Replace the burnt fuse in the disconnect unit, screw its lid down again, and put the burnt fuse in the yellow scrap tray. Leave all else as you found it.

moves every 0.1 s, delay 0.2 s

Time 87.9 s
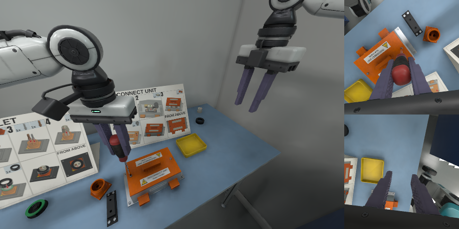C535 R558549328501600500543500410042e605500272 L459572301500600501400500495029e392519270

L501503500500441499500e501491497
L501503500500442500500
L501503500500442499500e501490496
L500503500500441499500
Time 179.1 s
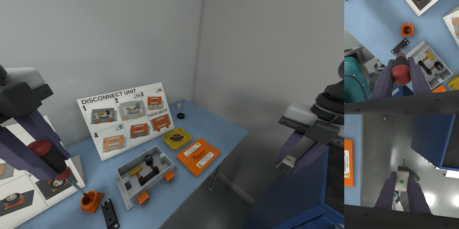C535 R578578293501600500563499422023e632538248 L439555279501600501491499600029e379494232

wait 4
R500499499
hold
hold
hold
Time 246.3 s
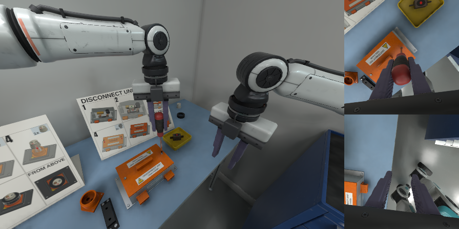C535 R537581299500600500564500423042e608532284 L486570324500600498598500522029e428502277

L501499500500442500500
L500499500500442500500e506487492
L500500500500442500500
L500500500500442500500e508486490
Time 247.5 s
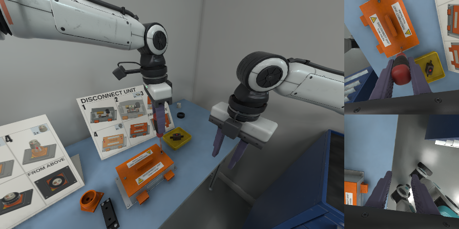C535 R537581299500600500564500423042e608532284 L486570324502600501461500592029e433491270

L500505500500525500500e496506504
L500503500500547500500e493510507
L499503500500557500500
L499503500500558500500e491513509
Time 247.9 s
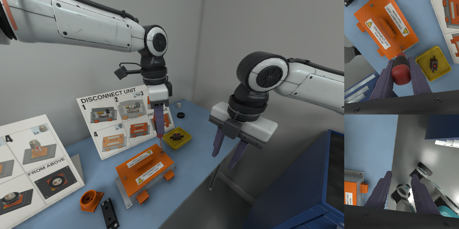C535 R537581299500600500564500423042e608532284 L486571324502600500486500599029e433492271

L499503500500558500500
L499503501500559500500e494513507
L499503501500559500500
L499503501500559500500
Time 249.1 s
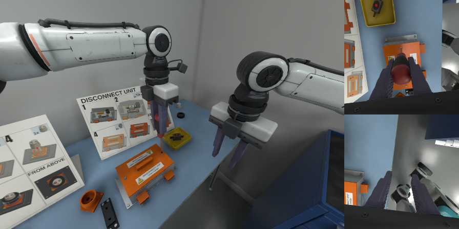C535 R537581299500600500564500423042e608532284 L486571324498600499557500418029e427508280

L500503501500559500500e496509503
L500503500500559499500
L500503500500558499500e495508502
L500503500500559499500
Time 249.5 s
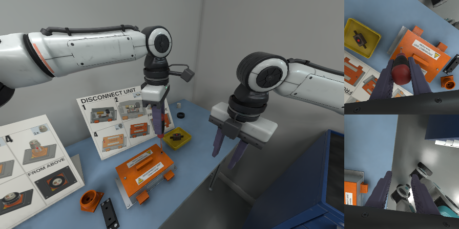C535 R537581299500600500564500423042e608532284 L486571324498600500471500404029e426511281

L500503500500559500500
L500502500500555500500e496507502
L500499500500534500500
L500496501500508500500
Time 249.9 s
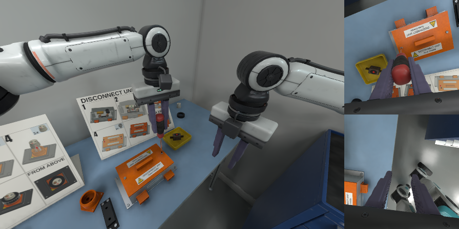C535 R537581299500600500564500423042e608532284 L486571324499600502408500462029e424515282

L500496501499477500500
L500498500500453500500e502492497
L499499499500444500500
L500499499500443500500
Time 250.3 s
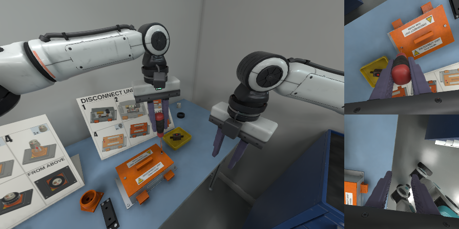C535 R537581299500600500564500423042e608532284 L486570324499600501411500455029e425515282

L500500500500442500500e504491497
L500500500500442500500
L500499500500442500500
L500500500500442500500e503491497
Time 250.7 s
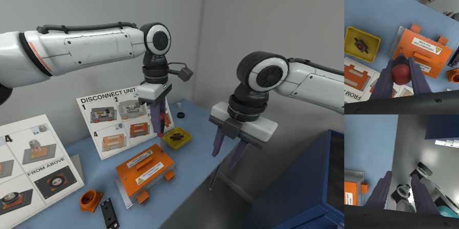C535 R537581299500600500564500423042e608532284 L486570324498600501478500402029e426511281

L500500500499442500500
L500499499500442500500e502491496
L500500499500442500500
L500500500500442500500e502490495
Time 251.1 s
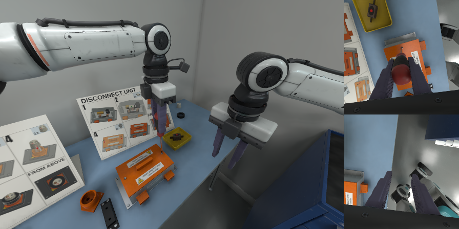C535 R537581299500600500564500423042e608532284 L486570324498600499562500422029e427508280

L501500500500442500500
L501499500500442500500e502490494
L500500500500442499500
L500500500500442499500e502488493
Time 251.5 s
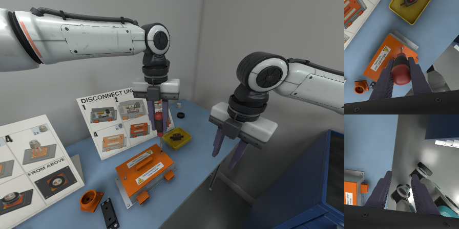C535 R537581299500600500564500423042e608532284 L486570324500600498600500499029e428504278

L500500500500442500500
L501499500500442500500
L500499500500442500500e506487492
L499500500500442500500
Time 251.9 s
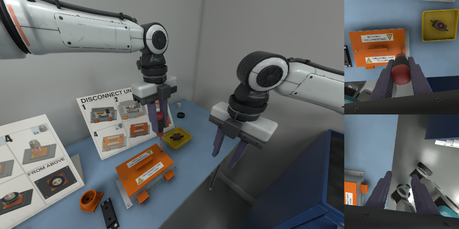C535 R537581299500600500564500423042e608532284 L486570324501600499563500578029e429498275

L500500500500442500500e508486491
L501500500500446500500
L500503501500467500500
L499506500500493500500
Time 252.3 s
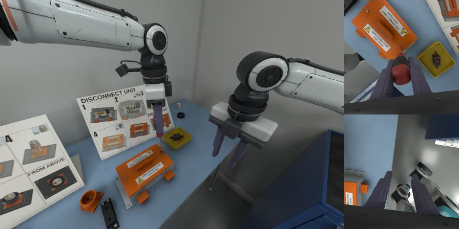C535 R537581299500600500564500423042e608532284 L486570324501600500480500598029e432493272

L500504500500523500500e496505503
L500503500500547501500e494510507
L499503500500557500500
L498503501500559500500e491514509
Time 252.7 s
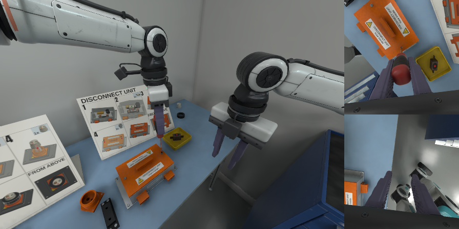C535 R537581299500600500564500423042e608532284 L487571324502600500486500599029e433492271

L499503501500559500500
L499503501500559500500e495514508
L499503501500559500500
L499503501501560500500e496512507
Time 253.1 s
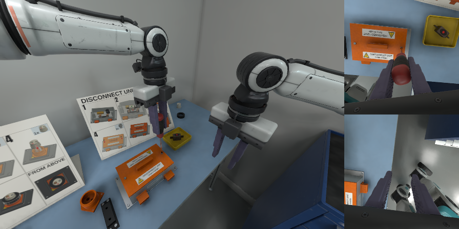C535 R537581299500600500564500423042e608532284 L486571324501600499568500574029e429498275

L499503501501560500500
L499503501501559500500e497511506
L500503502500559500500
L500503502500559500500e498510505
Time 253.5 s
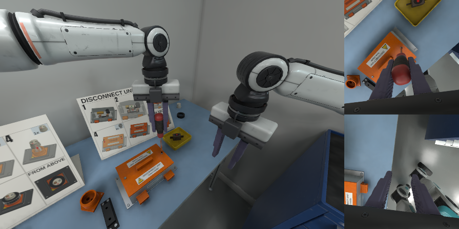C535 R537581299500600500564500423042e608532284 L486571324500600498600500493029e428503278

L500503501501559500500
L500503501501559500500e495509503
L500503501500559499500
L500503502500559499500e495509503
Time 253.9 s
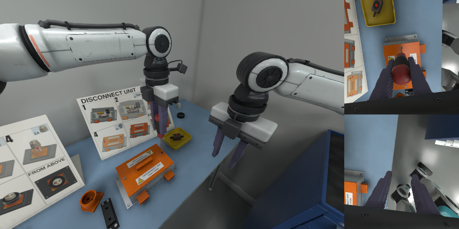C535 R537581299500600500564500423042e608532284 L486571324498600499557501418029e427508280

L500503501500560499500
L500503501500560500500e496509503
L500503501500559500500
L500503500500559499500e495509503
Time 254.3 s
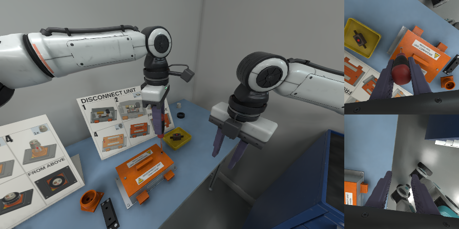C535 R537581299500600500564500423042e608532284 L486571324498600501471500404029e426511281

L500503500500559499500
L500503500500555500500e496508502
L500503500500535500500
hold
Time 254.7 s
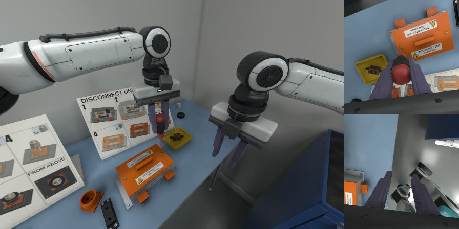C535 R537581299500600500564500423042e608532284 L486571324499600502408500461029e425514282

hold
L500503501499501500500
hold
hold
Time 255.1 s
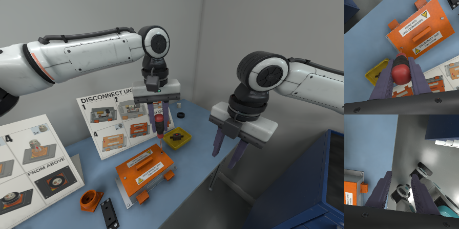C535 R537581299500600500564500423042e608532284 L486571324499600503402500480029e424515283

L499499500
L499496500500496500500
L499496500500476500500
L500498500500454500500e503492498
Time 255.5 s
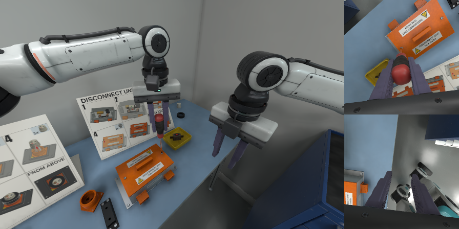C535 R537581299500600500564500423042e608532284 L486570324499600502402500480029e424515283

L500499500500444500500
L500500500500442500500e503492497
L500500500500442500500
L500499500500442500500e503492497
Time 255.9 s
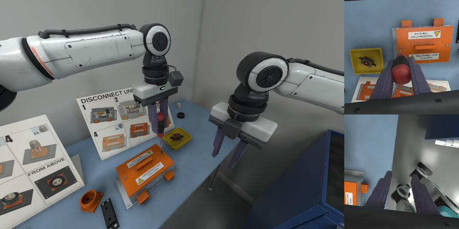C535 R537581299500600500564500423042e608532284 L486570324498600501438500422029e425513282

L500500500500442500500
L500500499500442500500e502492497
L500500499500442500500
L500499500500442500500e502492496
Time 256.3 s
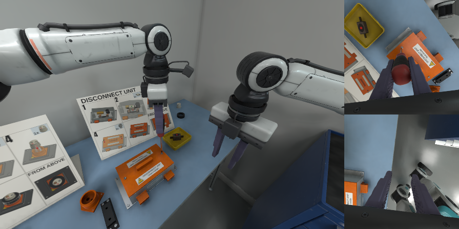C535 R537581299500600500564500423042e608532284 L486570324498600500522500402029e427510281

L501500500500442499500
L500500500500442500500e502490495
L500499500500442500500
L501499500500442500500e502489494
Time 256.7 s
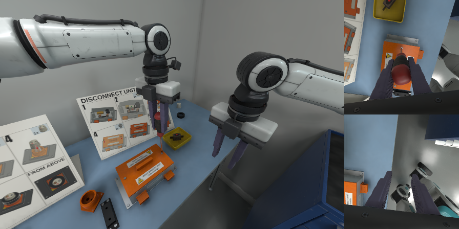C535 R537581299500600500564500423042e608532284 L486570324499600498590500456029e427506279

L500500500500442499500
L500500500500442499500e502489494
L500500500499442500500
L501499500500442500500e506487492
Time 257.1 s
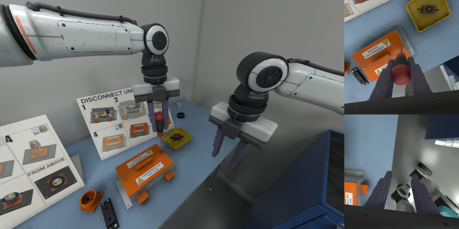C535 R537581299500600500564500423042e608532284 L486570324501600498591500542029e428501277

L500500500500442500500
L500500500500442500500e506487491
L500500500500442500500
L500500500500446500500
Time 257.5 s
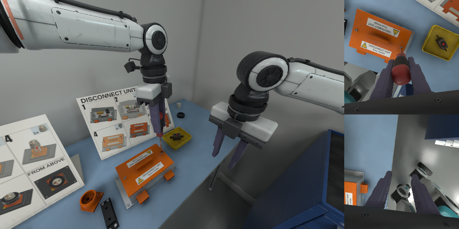C535 R537581299500600500564500423042e608532284 L486570324502600499524500597029e430496274

L500503500500467500500e506492495
L500505500500493500500
L500504500500523500500
L500504500500547500500
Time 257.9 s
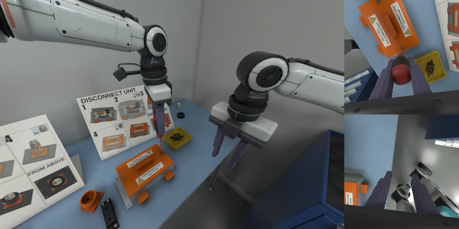C535 R537581299500600500564500423042e608532284 L486571324502600501463500593029e433492271

L499503500500557500500e491513509
L499503501500558500500
L499503501500559500500e494514508
L499503501500559500500
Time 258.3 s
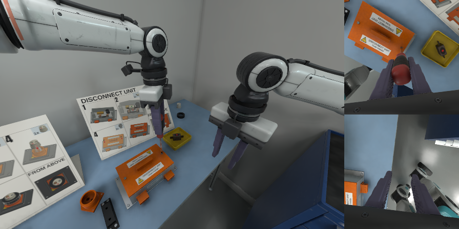C535 R537581299500600500564500423042e608532284 L486571324502600499530500595029e430496273

L499503501500559500500e495513507
L499503501500559500500
L499503501501559500500e497511506
L499503501501559500500
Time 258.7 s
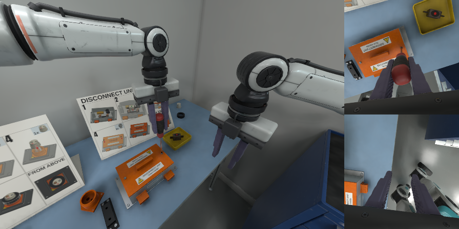C535 R537581299500600500564500423042e608532284 L486571324501600498593500537029e429501277

L499503501500559500500e497511505
L499503502500559500500
L500503501500559500500e497509504
L500503501501559500500
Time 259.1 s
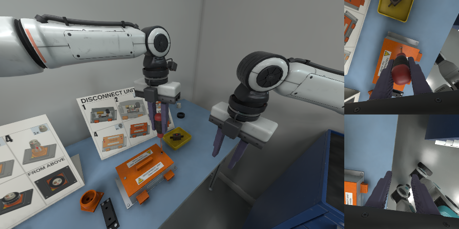C535 R537581299500600500564500423042e608532284 L486571324499600498587500450029e428506279

L500503501501559499500
L500503501500559499500e496509503
L500503501500559499500
L500503501500559500500e496508503
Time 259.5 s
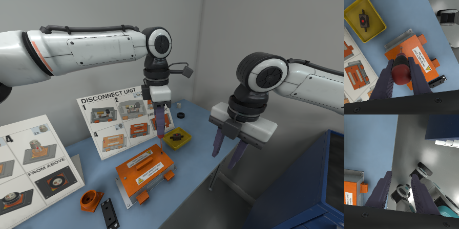C535 R537581299500600500564500423042e608532284 L486571324498600500516500401029e427510281

L500503501500559500500
L500503501500560499500e495509503
L500503500500560499500
L500502500500555500500
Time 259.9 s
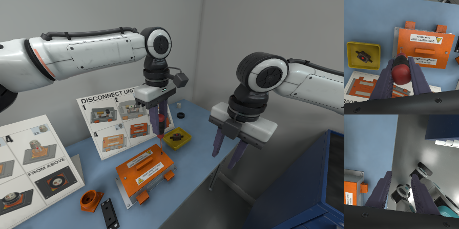C535 R537581299500600500564500423042e608532284 L486571324498600502433500426029e425513282

L500499500500534500500
L500496501499508499500e500498499
L499496501499477499500e502493498
L500498500500453500500e503492498
